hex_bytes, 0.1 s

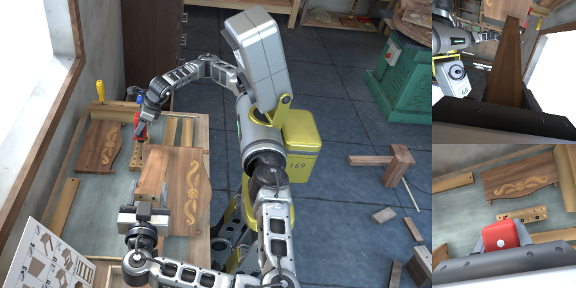R -190 959 1125, -38 93 0, 0 0 100, 42. L -83 712 618, -1 -4 100, -100 0 -1, 60. Base. Camera 1166, 7 67 74, 99 -11 0

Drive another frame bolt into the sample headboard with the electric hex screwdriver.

7F37F87FB800800800B5E8008008008008008008BF800800800
